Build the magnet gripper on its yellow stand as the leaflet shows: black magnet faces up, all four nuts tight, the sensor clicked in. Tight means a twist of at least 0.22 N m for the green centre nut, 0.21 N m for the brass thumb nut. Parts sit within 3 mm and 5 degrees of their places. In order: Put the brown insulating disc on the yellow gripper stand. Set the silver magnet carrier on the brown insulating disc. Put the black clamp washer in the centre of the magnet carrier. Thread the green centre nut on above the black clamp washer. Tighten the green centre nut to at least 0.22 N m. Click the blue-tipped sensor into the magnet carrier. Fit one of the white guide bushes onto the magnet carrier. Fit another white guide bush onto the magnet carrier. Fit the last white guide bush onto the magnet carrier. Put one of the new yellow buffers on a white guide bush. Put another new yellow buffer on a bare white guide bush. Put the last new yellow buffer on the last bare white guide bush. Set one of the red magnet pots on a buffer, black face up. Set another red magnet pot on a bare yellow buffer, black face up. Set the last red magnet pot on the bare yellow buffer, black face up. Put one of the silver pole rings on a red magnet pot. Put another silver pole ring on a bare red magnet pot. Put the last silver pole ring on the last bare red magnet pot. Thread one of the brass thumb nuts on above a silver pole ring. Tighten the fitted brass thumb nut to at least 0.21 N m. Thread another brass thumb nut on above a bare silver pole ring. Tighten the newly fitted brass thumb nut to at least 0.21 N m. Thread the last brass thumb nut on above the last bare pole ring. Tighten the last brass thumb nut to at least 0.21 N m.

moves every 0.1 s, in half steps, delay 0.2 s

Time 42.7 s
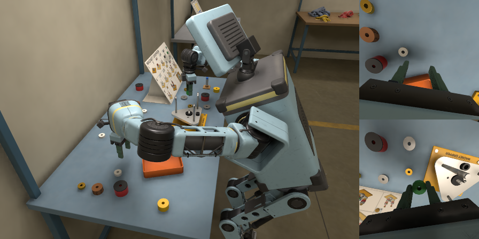C533 R509660556500600501530501405034e563623608 L434673443497600501527500596053e480605382

R495500401498462499500e424496460 L483504471
R497508405498466499500e428500458 L496504489498498499500
R497516433499476502500
R498528465499488502500
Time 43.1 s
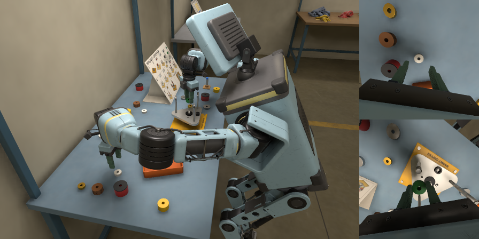C533 R508661534500600501555500416034e547621599 L429675435500600500521500598053e481607379

R499524489
hold
hold
hold
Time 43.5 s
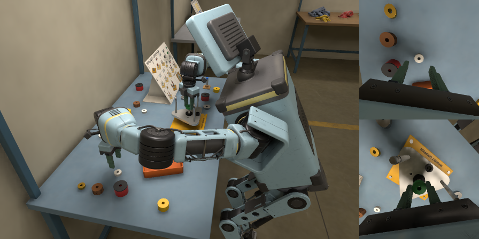C533 R508665530500600500559500419034e544623596 L429674436500600500521500598053e481607379

R502500501500498500500
hold
R500500500
hold
hold
